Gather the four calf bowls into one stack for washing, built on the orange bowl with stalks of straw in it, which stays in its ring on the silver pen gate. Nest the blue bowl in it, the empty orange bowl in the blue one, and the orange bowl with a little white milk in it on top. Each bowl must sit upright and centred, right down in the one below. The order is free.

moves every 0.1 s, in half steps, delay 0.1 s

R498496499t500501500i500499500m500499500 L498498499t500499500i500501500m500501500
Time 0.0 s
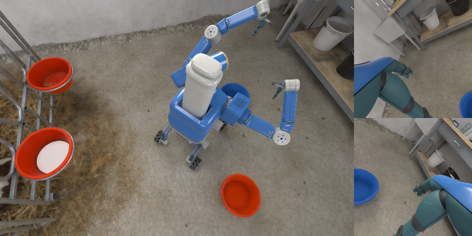C563 R688751434500600500560500580096t515488623i521606624m504606625e677758353 L654707537500600500440500420096t515512623i521394624m504394625e568704514

R499512508500494500500t500512501i500488501m500488500 L496518501500506500500t500489501i500512501m500512500
R500536519500486500500t500511501i500486501 L493550502500516500500t500488501i500514501
R502560530500478500500t500514501i500487500m500488500 L490584505500526500500t500486501i500513500m500512500
R502574537500472500500t500513500i500488500m500488500 L490604505500534500500t500487500i500512500m500512500
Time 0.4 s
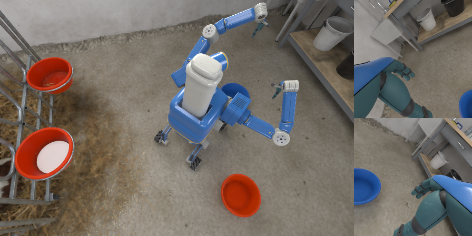C563 R688756436500600500555500584081t515499624i521593625m504596625e677760353 L653714538500600500435500424080t515501624i521407625m504405625e566706519

R503580539500470500500t500512500i500488500m500488500 L488614504498538499500t500488500i500512500m500512500e449568577
R502586541500470500500t500512500i500488500m500488500 L488618504498538499500t500488500i500512500m500512500e450568567
R504584542501470498500t500504500i500495500m500493500 L486618503498538499500t500496500i500505500m500506500
R503582539501468498500t500503500i500496500m500495500 L489616502500538500500t500497500i500504500m500505500
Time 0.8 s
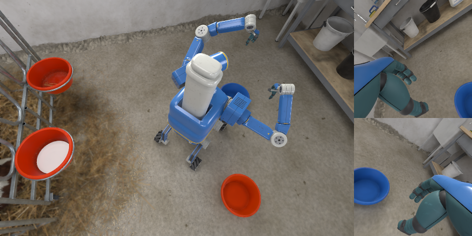C563 R689773444499600499537501593052t515513625i521578625m504581625e677769353 L651737539500600500418500443051t515487625i521422625m504419625e555719534

R505582540500468500500t500503500m500496500 L488618504500538500500t500497500m500504500
R504584542502470501500 L488618504500538500500
R504584542502470501500i500498500 L488616504498538499500i500502500m500501500
R502584541501468498500t500507499i500495499m500497499 L488616504498538499500t500492499i500506499m500503499e470574525
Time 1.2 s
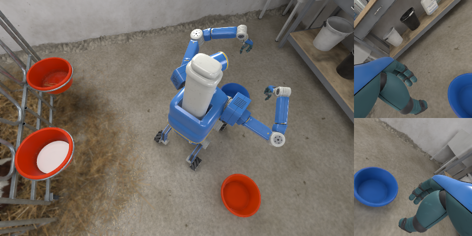C563 R690790452500600500516500599045t515516625i521576625m504577625e677775355 L649761539500600501406500466045t515484625i521424625m504423625e548734543

R504582542501468498500t500501500i500501500m500499500 L490618505500538500500t500497500i500502500m500502500e474566518
R505582540500470500500i500502500m500501500 L488618504500538500500t500501500i500498500m499500500
R505584540500470500500m500501500 L490616503500536500500t500503500m500499500
R502584541500470500500 L488616504498536499500m500499500
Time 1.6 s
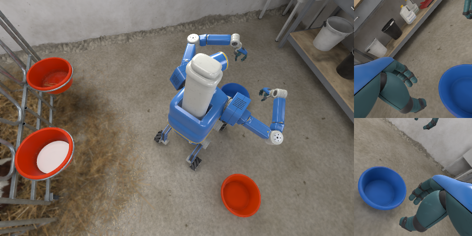C563 R691807460500600499495501600043t515518624i521576625m504576625e678781359 L647785540500600500400500492041t515481624i521425625m504425625e542748547

R502582541503470499500 L490616503500538500500
R503582539502470501500 L488616504500538500500
R505582540500470500500 L490616503500538500500
R504582542501470498500 L490616505500536500500e503566491
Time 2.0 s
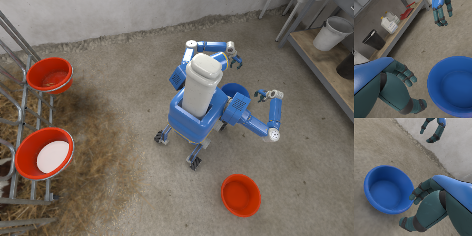C563 R692824469499600500473500596044t515517625i521576625m504576625e679790368 L645809541500600500402500517043t515483624i521424625m504424625e540763548

R504582542501470498500 L490616505500538500500e511564487
R505584540501468498500 L488616504500538500500e512566483
R505582540500468500500 L488616504501538498500e518568479
R505582540500470500500 L488616504501538498500e524566475
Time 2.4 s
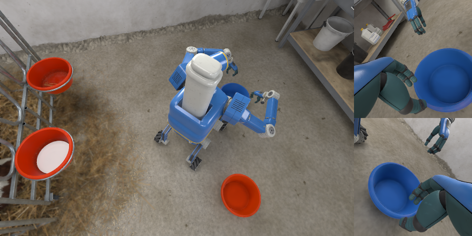C563 R693842477500600500453500589044t515517625i521576625m504576625e680799379 L643832542500600500409500542043t515483624i521424625m504424625e541777546

R502580541501470498500 L490616503500538500500e533564467
R503578539501470498500 L490612503500536500500e540558466
R502568535501474498500 L492598504503532499500e542546466
R504558529500478500500 L492584504503528499500
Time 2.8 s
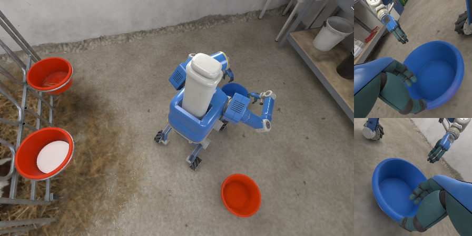C563 R694858485500600500436500577044t515517625i521576625m504576625e678805393 L641855542500600499422501563043t515483624i521424625m504424625e547789540

R503536520501486498500 L496554501502518501500
R501516509 L496524501500508500500
L497500501
R498496499500500500500
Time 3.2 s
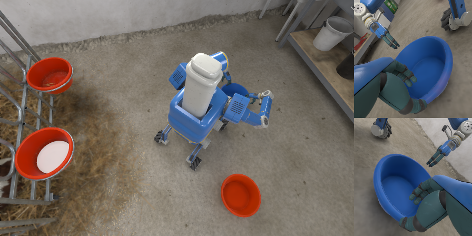C563 R694865488500600500430500571044t515517625i521576625m504576625e677808402 L641865543500600500430500571043t515483624i521424625m504424625e553794535

hold
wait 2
R500496500
R500494500 L500494500
R500492500
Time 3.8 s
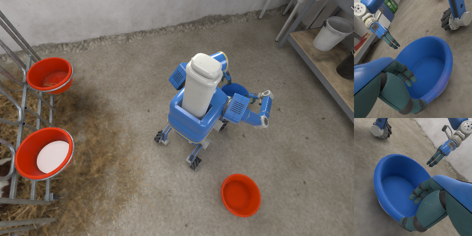C563 R694865488500600500430500571044t515517625i521576625m504576625e677808402 L641865543500600500430500571043t515483624i521424625m504424625e553794535

hold
hold
hold
R502526501t500505500i500495500m500496500 L499524502t500495500i500505500m500505500
R504552501 L499550502
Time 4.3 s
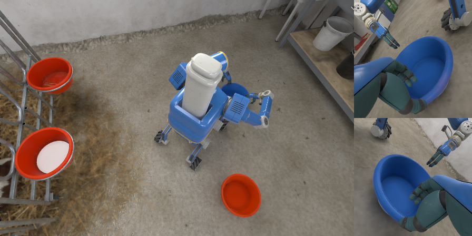C563 R694865489500600500430500571044t515517625i521576625m504576625e677808402 L641865543500600500430500571043t515483624i521424625m504424625e553794535

R502566501m500496500 L500566500500502500500t500499500i500501500m500501500
R502556501t500506499i500497500m500499500 L500558500t500494499i500503499m500501499
R499544502t500501500i500501500 L500544500t500499500i500501500m500501500
R500534500501500498500t500505499i500497500m500499500 L500532500t500495500i500504500m500502500
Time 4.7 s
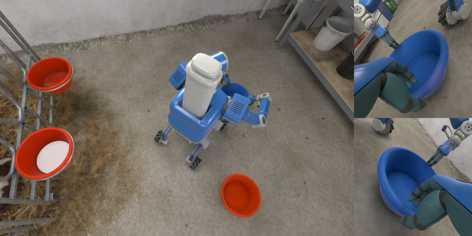C563 R695876489500600500430500571033t515523624i521571625m504572625e675811405 L641876543500600500430500572036t515478624i521428625m504427625e558799530

Rt500498500i500501500 L500516500t501490498i500507499m500504499
R499504497i500500501 Lt500501500i500499500m500500501
Ri500501500 L498498499m500499501
Li500496501
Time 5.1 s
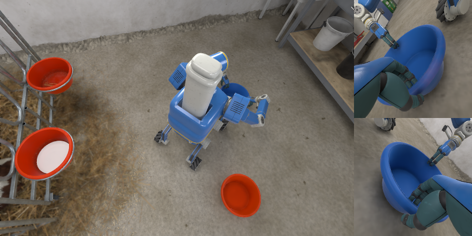C563 R695881489500600500430500571032t515524624i521571625m504571625e673812407 L641881543500600500430500572024t516471623i521433624m504431625e561800527

hold
hold
Rt500504500i500495500m500496500 Lt500496501i500505500m500506500
hold
Rt500504500i500495500m500496500 Lt500495500i500505500m500506500
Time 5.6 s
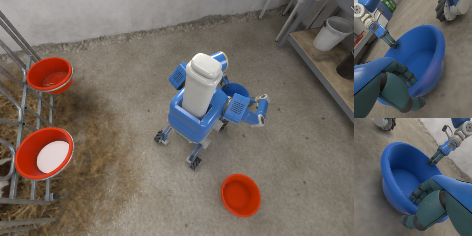C563 R694881489500600500430500571032t515523624i521570625m504570625e673812407 L641881543500600500430500572031t515476624i521430625m504430626e561800527

Rt500504500m500501500 Lt500494500i500505500m500500499
Ri500501500 Lt500495500i500505500
Rt500503500i500501500 Lt500496500i500500499
Rt500503500 Lt500495500
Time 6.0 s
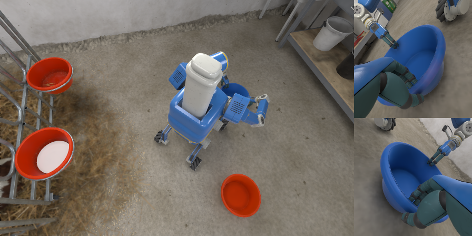C563 R694881489500600500430500571025t515528624i521567626m504569625e673812407 L641881543500600500430500572021t515470625i521435626m504432625e561800527

Rt500503500 Lt500494498i500506498m500502499
Rt500503500 Lt501484494i499515496m500506498
Rt500503500 Lt502475490i499521494m500510497
Rt500503500 Lt503473488i499521493m500510497
Rt500503500 Lt503473488
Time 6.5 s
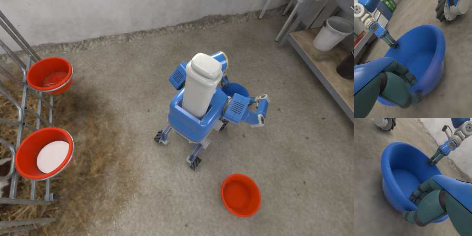C563 R694881489500600500430500571021t516533624i521568626m504570625e673812407 L641881543500600500430500572017t515467624i521436625m504434625e561800527

Rt500499500i500499500
Rt500509497i500491498m500496499
R500498500t502519492i499484495m500492497
Rt503527488i499480493m500490496
Rm500491497
R500496500t503525489
L500496500
hold
R500494500 L500494500
R500482500 L500484500
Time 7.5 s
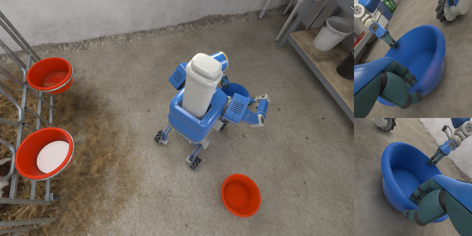C563 R695881489500600500430500571017t515536623i521566625m504569625e673812407 L641881543500600500430500572016t515467624i521437625m504434625e561800527

R500468500 L500468500
R500446500 L500446500
R500428500 L498428499e466472537
R499402502 L498404499e461460543
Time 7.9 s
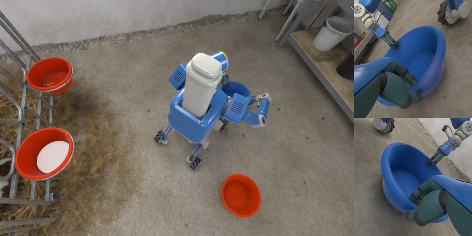C563 R695875489500600500430500571017t515536623i521566625m504568625e675811405 L641874543500600500430500572016t515467624i521437625m504434625e558799530

R497388501 L498388499e464452542
R496376501 L494378498e464446540
R494378500 L492378497
R489378500500498500500 L487378495500498500500
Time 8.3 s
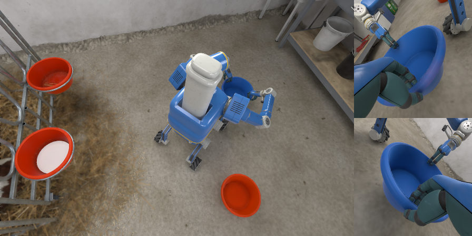C563 R694853489500600500430500571017t515536623i521566625m504568625e679805400 L640853543500600500430500572016t515467624i521437625m504435625e550790538

R485380499 L485380495
R481378500 L481380495500498500500
R479378499500498500500 L477380494
R477382500 L472380494499498502500e467442520
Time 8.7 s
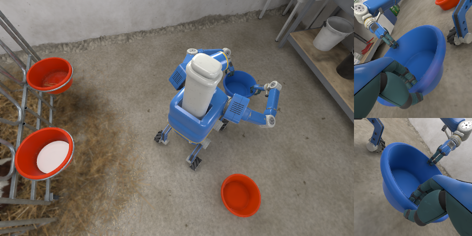C563 R691830489501600500429500570017t515535623i521566625m504568625e684797399 L637830542501600500429500571016t515467624i521437625m504435625e543780544

R473382499499496502500 L469382493499496502500e468440518
R469384497 L465384492e465444515
R467384499500496500500 L461386490500498500500e462446512
R462386499 L457386489500496500500
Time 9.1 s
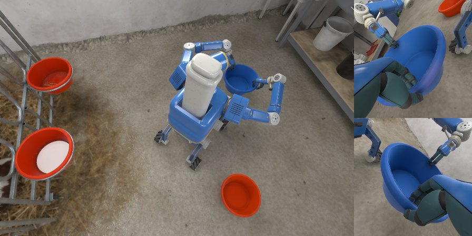C563 R686807488500600500427500569017t515535623i521566625m504568625e687789400 L631807541500600500428500569016t515468624i521437625m504435625e536769548

R460386498498496499500 L453388488500496500500
R456390497498496499500 L450390486500496500500
R456392499500496500500 L447392487500496500500
R454392498500496500500e511448529 L445390487500496500500
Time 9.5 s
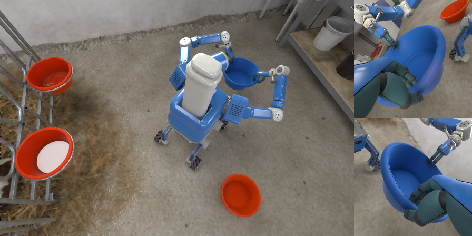C563 R678786488501600500426501567017t515535623i521566625m504568625e690780405 L621786538500600500426500567016t515468624i521437625m504435625e528759550

R454390498500494500500 L445392487499494502500
R452390498 L445390487e468448495
R452392498500496500500e505428527 L445392487500496500500e467446492
R452394498500496500500e504422525 L445392487500496500500e467448490
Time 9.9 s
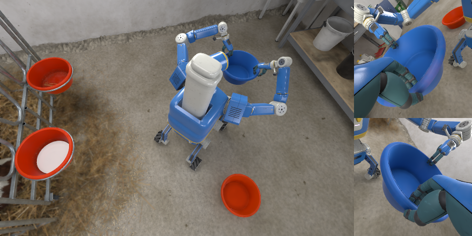C563 R669765487501600500423501564017t515535623i521566625m504568625e692770412 L610765536500600500424500565016t515468624i521437625m504435624e520749549

R455392496500494500500e501418522 L447392487500494500500e483470494
R456396497e496420524 L449394488e479456488
R456400497500496500500e492428529 L451402489499496502500e478452486
R461414497e489444530 L455412488500496500500
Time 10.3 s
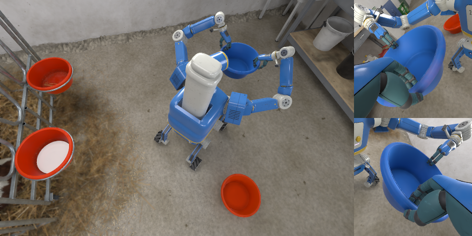C563 R660745487501600500421501562017t515535623i521566625m504568625e692753416 L600745534501600500422500562016t515468624i521437625m504435625e515741547

R469430497500496500500e489454524 L465430492
R483460500e494466506 L481458495
Re497486501
R500496500
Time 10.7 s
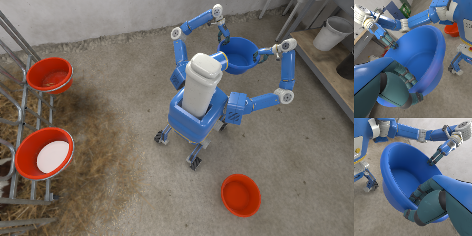C563 R655733486501600500420501560017t515535623i521566625m504568625e690743420 L594733532501600500421501561016t515468624i521437625m504435624e512733545

hold
hold
B501500501
B502502504
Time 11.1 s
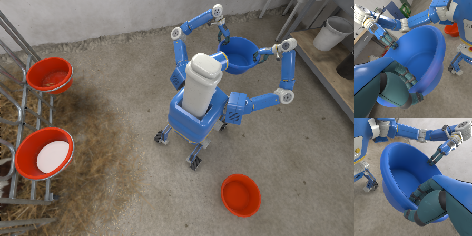C563 R655733487501600500420501560017t515535623i521566625m504568625e690743420 L594733532501600500421501561016t515468624i521437625m504435624e512733545

B505504509
B508506515
B511507520
L498496499 B513509525
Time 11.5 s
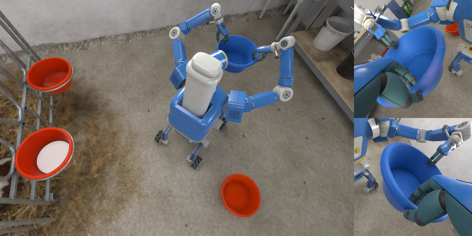C563 R653733493500600500418500557017t515535623i521566625m504568625e690743426 L591733536500600500419500558016t515468624i521437625m504435624e509733546

B516511530
B518513534
B521516539
B523518544
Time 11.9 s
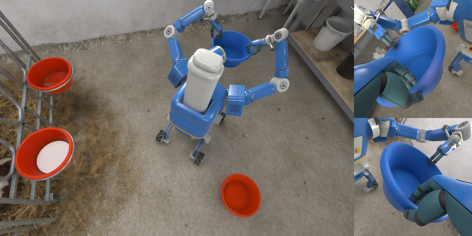C563 R647733509500600500413500550017t515535623i521566625m504568625e689743445 L580733547500600500414500551016t515468624i521437625m504435624e498733550

B526519550
B527520553
Rt505525489 B530522557
B532524561
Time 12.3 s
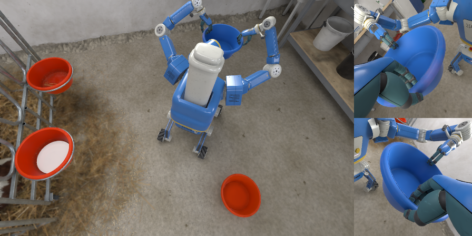C563 R632733535500600500407500537017t515535623i521566625m504568625e684743476 L561733563500600500407500538016t515468624i521437625m504435624e480733553

B533526564
B535528568
B537529572
R496496499 B539530575
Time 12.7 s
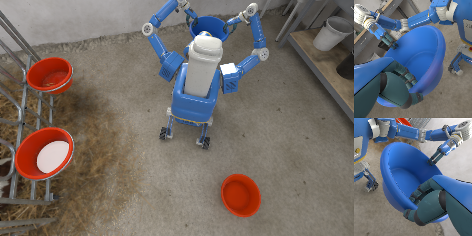C563 R607733565500600500402500518017t515535624i521566625m504568625e670743516 L532733579500600500402500520016t515468624i521437625m504435624e456733554

B540531578
B540532579
B542534583
B543535586
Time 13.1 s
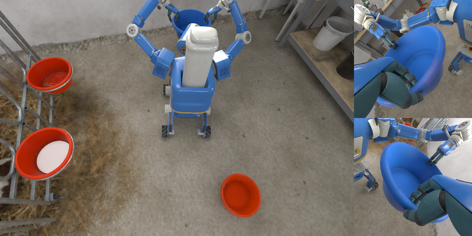C563 R572733594500600500400500495017t515535624i521566625m504568625e644743560 L495733591500600500400500497016t515468624i521437625m504435624e427733550

B544535586
B544536587
B545536589
B546537591
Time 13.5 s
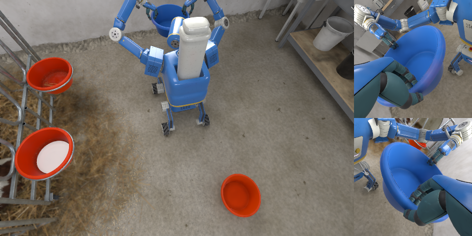C563 R525733616500600500404500471017t515535624i521566625m504568625e604743601 L452733594500600500404500472016t515468624i521437625m504435624e396733537

B546537591
B546537590
B545537590
B546537591
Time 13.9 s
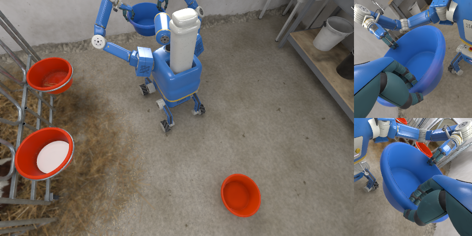C563 R472733626500600500415500447017t515535623i521566625m504568625e553743632 L408733585500600500415500448016t515468624i521437625m504435624e369733516

B545537589
B545536589
B545536589
B544535586
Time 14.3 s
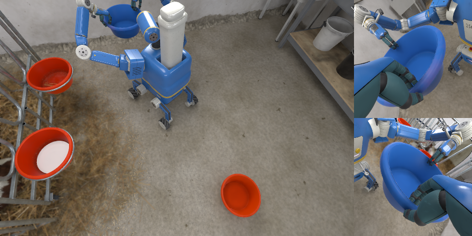C563 R419733622500600500432500427017t515535624i521566625m504568625e496743648 L367733565500600500431500428016t515468624i521437625m504435624e348733488

B543534584
B542534583
B540532580
B539531577
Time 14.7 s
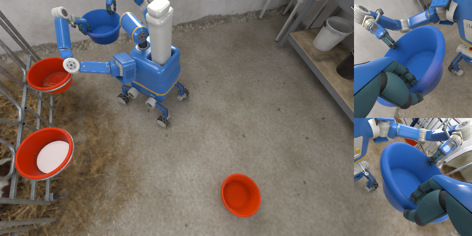C563 R372733605500600500452500412017t515535624i521566625m504568625e439743649 L335733538500600500451500413016t515468624i521437625m504435624e335733458

B538530574
B537529570
B535527568
B533525565
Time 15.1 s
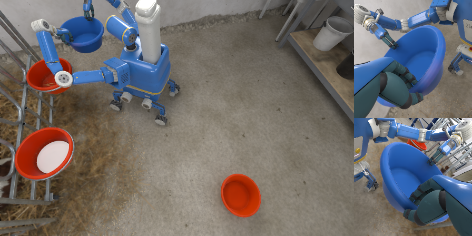C563 R335733582500600501471501404017t515535624i521566625m504568625e391743639 L314733509500600501470501405016t515468624i521437625m504435624e330733430

B532524562
B530523557
B528521553
B525519549
